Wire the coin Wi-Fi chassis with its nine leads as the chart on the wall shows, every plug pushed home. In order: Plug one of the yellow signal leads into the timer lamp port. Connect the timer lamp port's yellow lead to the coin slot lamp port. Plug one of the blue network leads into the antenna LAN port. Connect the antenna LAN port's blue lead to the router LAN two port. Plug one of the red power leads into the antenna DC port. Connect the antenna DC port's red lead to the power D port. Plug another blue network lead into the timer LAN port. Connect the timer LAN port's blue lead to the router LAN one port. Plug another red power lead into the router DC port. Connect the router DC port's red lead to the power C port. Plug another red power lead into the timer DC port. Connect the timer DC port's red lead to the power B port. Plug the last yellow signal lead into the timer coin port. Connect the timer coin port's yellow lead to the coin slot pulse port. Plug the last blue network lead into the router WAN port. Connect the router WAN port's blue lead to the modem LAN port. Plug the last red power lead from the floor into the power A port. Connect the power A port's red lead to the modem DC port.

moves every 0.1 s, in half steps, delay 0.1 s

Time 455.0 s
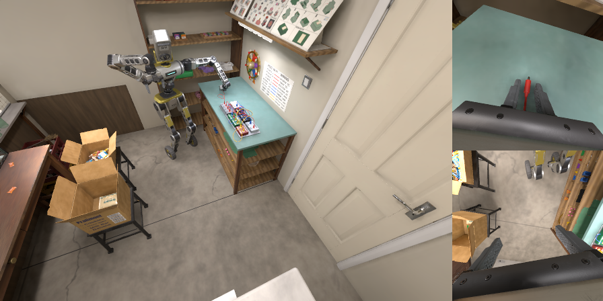C548 R373669553500600500570500571110e304626572 L489768750467565569590500543026e465683743

hold
hold
hold
L502468499499500498500
L502434495497502497500
L506412487487504494500
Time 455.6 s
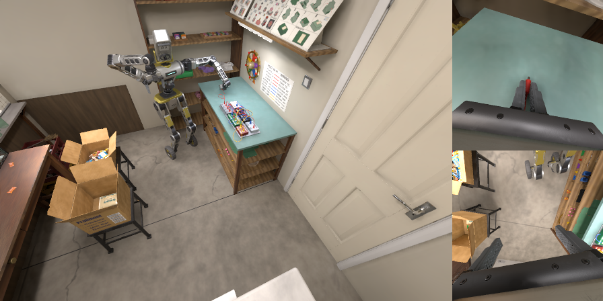C548 R373669553500600500570500571110e304626572 L489764750468566568591500542010e464683745

L511400479478506491500
L515396467472508489500
L521398454467510487500e457506533
L533416428458512486500
L544438405454514485500
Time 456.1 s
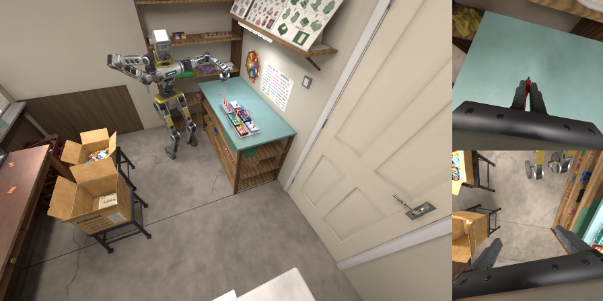C548 R373669553500600500570500571110e304627572 L494737740481584551593500536010e450680758

L551458389454516485500
L554474382452514486500
L554488380453514488500
L555494377453514488500
L555500377453512490500
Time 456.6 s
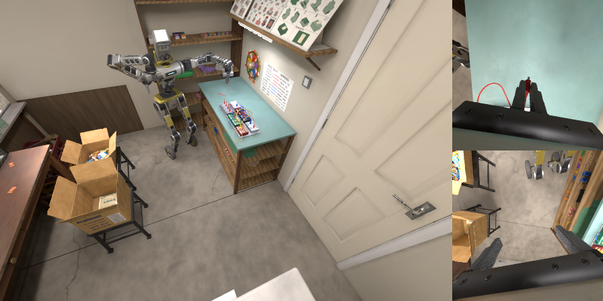C548 R373669553500600500570500571110e304627572 L508729709497599511598501522010e456679753

L555504377453512490500
L555508377450514491500
L554514380448514492500
L549530390445516495500
L541548404443516496500e524506466
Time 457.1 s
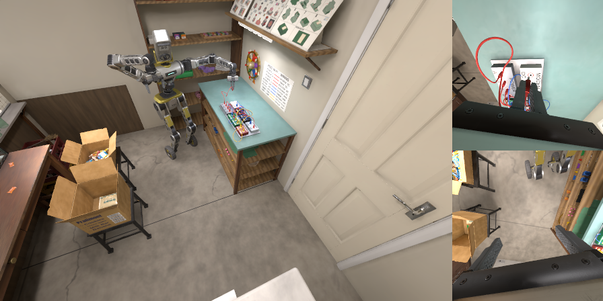C548 R373669553500600500570500571110e304627572 L522731675502594465600501509010e465678743

L529570436451512495500e518514474
L517586470464508496500e511524479
L507584491480504499500e508526482
L503566501493500498500e509518484
L501538502
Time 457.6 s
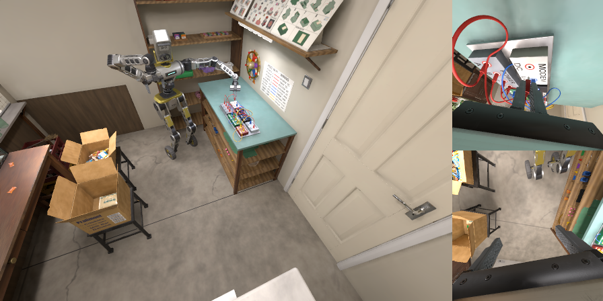C548 R373669553500600500570500571110e304627572 L528750663500577436600500500010e470682735

L501514502
L500504500500500500500
hold
hold
hold
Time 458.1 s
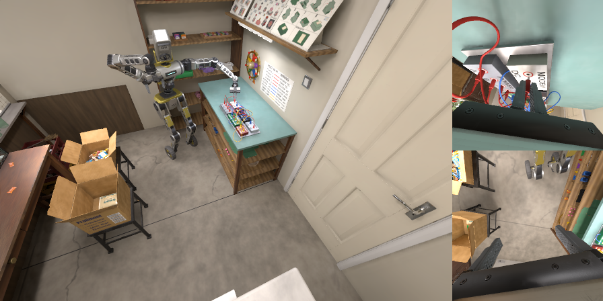C548 R373669553500600500570500571110e304626572 L528753663500577436600500500010e471684734

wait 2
L496502501498500501500
L494504502496500501500
L496504501
L500506500
L500510500
L500512500
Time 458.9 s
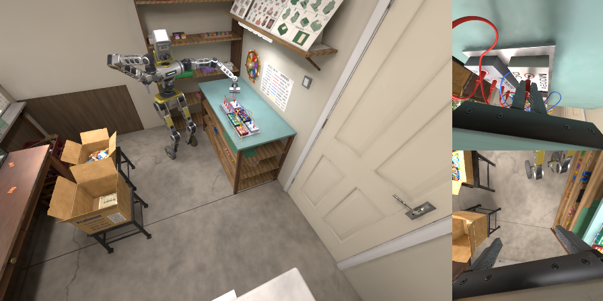C548 R373669553500600500570500571110e304626572 L527754664500576435600500500010e471684734

L498514501
L498518501
L498522501
L498524501
L498524501
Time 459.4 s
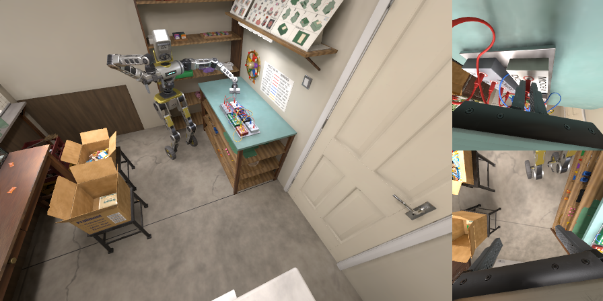C548 R372669554500600500570500571110e304626572 L527756664500575434600500500010e471685733

L498520501
L498508501
L498504501
L498502501
hold
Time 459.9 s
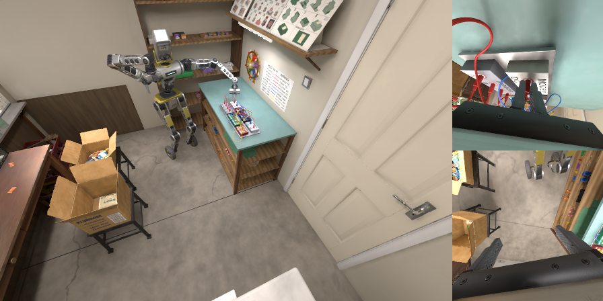C548 R373669553500600500570500571110e304626572 L527757663500575434600500500010e471685733

hold
L498502501500500500515
hold
hold
hold
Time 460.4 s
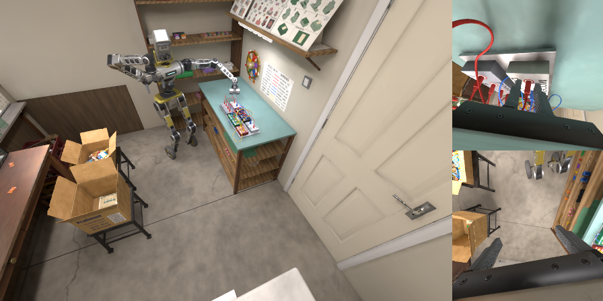C548 R373669553500600500570500571110e304626572 L527758664500575434600500500025e471685733

L501482502
L501454504
L500428504504500500500
L498410507509500501500
L494406507522502501515
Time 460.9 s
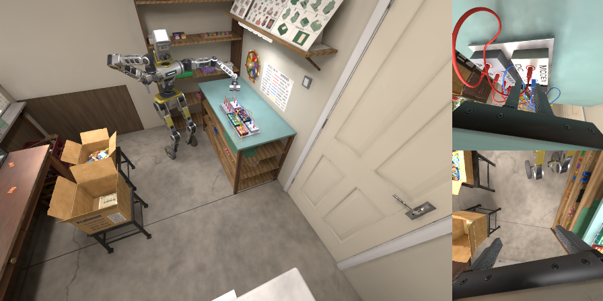C548 R373669553500600500570500571110e304626572 L527746664500577436600500500025e470682736

L488416509540502500500
L484430508554500501500
L482444509558500502500
L468456512558500500500
L444462516556500501500
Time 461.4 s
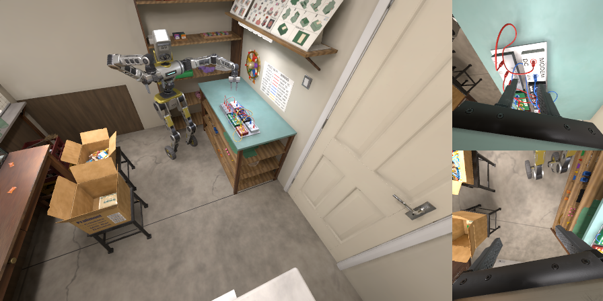C548 R373669553500600500570500571110e304626572 L523726667500596474600500500040e471675733

L427472521545500500500
L414486521525502499500
L416498521509502501500
L429500516
L452502509501500504500
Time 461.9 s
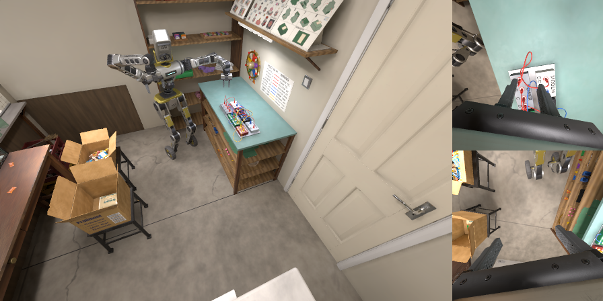C548 R373669554500600500570500571110e304626572 L503720673501600500600499500040e470673735

L478502504
hold
hold
hold
hold
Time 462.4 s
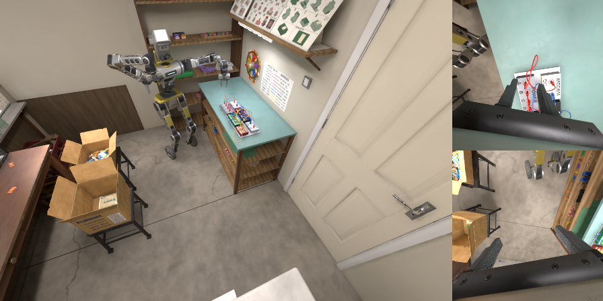C548 R373669553500600500570500571110e304626572 L498720674500600500600500500040e468674738

hold
hold
hold
hold
hold
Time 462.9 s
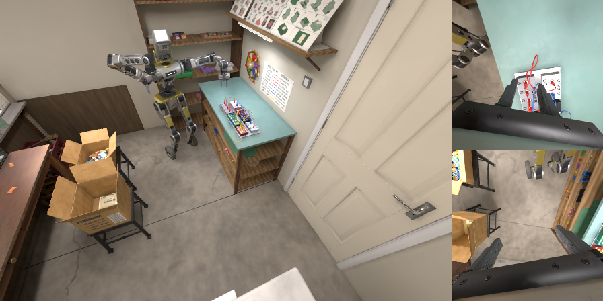C548 R373669553500600500570500571110e304626572 L498720674500600501600500500040e468674738

done
